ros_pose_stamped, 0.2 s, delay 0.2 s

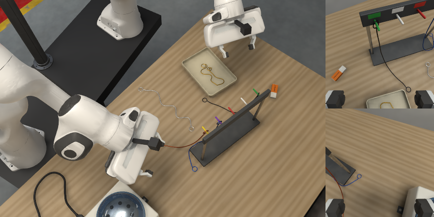R 580 -220 270, 75 13 -64, 17 -98 0, 80. L 626 246 254, 59 -49 -64, -65 -76 0, 80. Camera 782 -449 1162, -26 37 -89, 86 51 -4
right_pose: {position: {x: 0.5799, y: -0.2197, z: 0.2703}, orientation: {x: -0.903, y: -0.079, z: -0.421, w: 0.036}}
right_gripper: {position: 0.0800}
left_pose: {position: {x: 0.6258, y: 0.2458, z: 0.2541}, orientation: {x: 0.851, y: -0.311, z: 0.397, w: 0.145}}
left_gripper: {position: 0.0800}

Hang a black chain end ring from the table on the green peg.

finished: true
